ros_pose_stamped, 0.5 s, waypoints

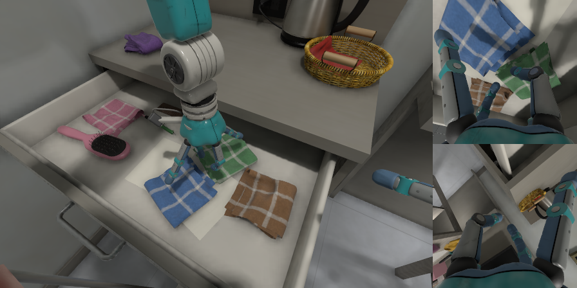R 345 -130 238, 77 18 -61, 59 15 79, 16, tips 0 -15 123, 96 0 109, 0 15 123, -96 0 108. L 362 197 57, -3 -9 -100, 34 94 -10, 30, tips 0 21 123, 93 0 111, 0 -21 123, -94 0 110. Base. Head 31 49. Camera 143 41 411, 56 34 -75, 52 -85 0
right_pose: {position: {x: 0.3455, y: -0.1300, z: 0.2377}, orientation: {x: 0.554, y: 0.706, z: 0.346, w: 0.274}}
right_gripper: {position: 0.0165}
right_thumb: {thumb_x: 0.0000, thumb_y: -0.0149, thumb_z: 0.1233}
right_index: {index_x: 0.0955, index_y: 0.0000, index_z: 0.1092}
right_middle: {middle_x: 0.0000, middle_y: 0.0149, middle_z: 0.1233}
right_ring: {ring_x: -0.0965, ring_y: 0.0000, ring_z: 0.1083}
left_pose: {position: {x: 0.3620, y: 0.1965, z: 0.0568}, orientation: {x: -0.171, y: -0.984, z: 0.049, w: 0.006}}
left_gripper: {position: 0.0295}
left_thumb: {thumb_x: 0.0000, thumb_y: 0.0215, thumb_z: 0.1231}
left_index: {index_x: 0.0929, index_y: 0.0000, index_z: 0.1114}
left_middle: {middle_x: 0.0000, middle_y: -0.0214, middle_z: 0.1231}
left_ring: {ring_x: -0.0944, ring_y: 0.0000, ring_z: 0.1102}
base: {forward: 0.0000, left: 0.0000, turn_left: 0.000}
head: {pan: 0.548, tilt: 0.849}

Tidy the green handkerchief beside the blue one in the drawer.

right_pose: {position: {x: 0.3452, y: -0.1300, z: 0.2376}, orientation: {x: 0.554, y: 0.706, z: 0.346, w: 0.274}}
right_gripper: {position: 0.0164}
right_thumb: {thumb_x: 0.0000, thumb_y: -0.0153, thumb_z: 0.1231}
right_index: {index_x: 0.0967, index_y: 0.0000, index_z: 0.1086}
right_middle: {middle_x: 0.0000, middle_y: 0.0149, middle_z: 0.1226}
right_ring: {ring_x: -0.0966, ring_y: 0.0000, ring_z: 0.1087}
left_pose: {position: {x: 0.3770, y: 0.1871, z: 0.0154}, orientation: {x: -0.232, y: -0.973, z: 0.008, w: 0.003}}
left_gripper: {position: 0.0294}
left_thumb: {thumb_x: 0.0000, thumb_y: 0.0214, thumb_z: 0.1234}
left_index: {index_x: 0.0963, index_y: 0.0000, index_z: 0.1082}
left_middle: {middle_x: 0.0000, middle_y: -0.0213, middle_z: 0.1231}
left_ring: {ring_x: -0.0962, ring_y: 0.0000, ring_z: 0.1085}
base: {forward: 0.0001, left: 0.0000, turn_left: 0.000}
head: {pan: 0.546, tilt: 0.846}
